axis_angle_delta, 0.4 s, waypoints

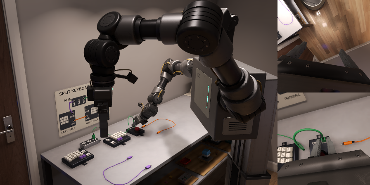R 392 -615 47, 47 -52 -71, -74 -68 1, 21. L 534 348 494, 0 0 -100, 0 100 0, 110. Base. Camera 487 1058 816, -7 -95 -30, -100 7 0

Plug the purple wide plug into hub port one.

right position: -1.4 7.2 3.2; rotation: 0.50 0.48 0.72 14.2
left position: 0.0 0.0 0.0
